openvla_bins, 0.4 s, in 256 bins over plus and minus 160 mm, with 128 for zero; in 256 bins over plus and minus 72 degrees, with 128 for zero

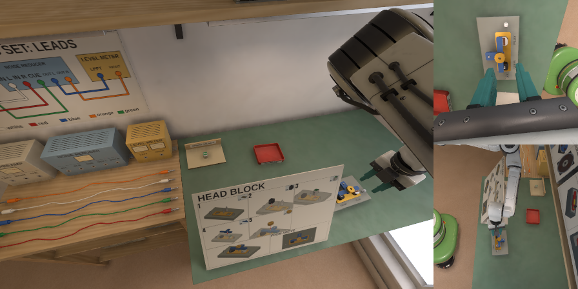R 505 126 567, 4 56 83, 44 73 -52, 34. Base. Camera 681, 0 -60 -80

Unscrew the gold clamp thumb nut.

126 131 148 125 126 131 92 128 128 128
